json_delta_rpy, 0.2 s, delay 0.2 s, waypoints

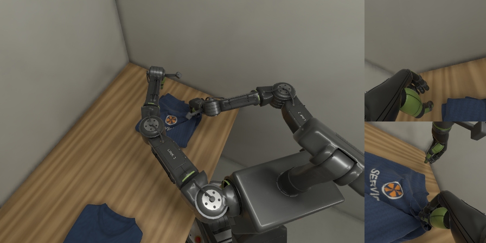R 506 92 82, 0 0 -100, 99 17 0, 0, tips 13 48 124, 22 50 126, 2 47 125, -12 47 121, -28 49 110. L 722 211 109, 0 0 -100, -97 25 0, 25, tips 15 -27 125, 21 -67 126, 4 -67 125, -13 -68 122, -28 -70 109. Base. Camera -4 356 984, 46 -19 -87, -28 -96 5

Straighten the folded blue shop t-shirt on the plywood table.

{"right": {"position": {"x": 6.4, "y": -6.4, "z": 8.8}, "rotation": {"roll": 0.1, "pitch": -0.1, "yaw": -1.0}, "thumb": {"thumb_x": 6.1, "thumb_y": 32.3, "thumb_z": -17.6}, "index": {"index_x": -4.0, "index_y": -21.3, "index_z": -10.3}, "middle": {"middle_x": 3.1, "middle_y": -10.1, "middle_z": -5.6}, "ring": {"ring_x": 0.0, "ring_y": 0.6, "ring_z": -0.1}, "little": {"little_x": 0.1, "little_y": 0.0, "little_z": 0.0}}, "left": {"position": {"x": -1.0, "y": -0.5, "z": 0.2}, "rotation": {"roll": 0.1, "pitch": 0.1, "yaw": -0.5}, "thumb": {"thumb_x": -0.2, "thumb_y": 0.8, "thumb_z": 0.5}, "index": {"index_x": 0.0, "index_y": 0.1, "index_z": 0.0}, "middle": {"middle_x": -0.3, "middle_y": 0.0, "middle_z": 0.1}, "ring": {"ring_x": 0.3, "ring_y": 0.0, "ring_z": -0.1}, "little": {"little_x": 0.1, "little_y": -0.1, "little_z": 0.0}}, "base": {"forward": 0.0, "left": 0.1, "turn_left": 0.0}}
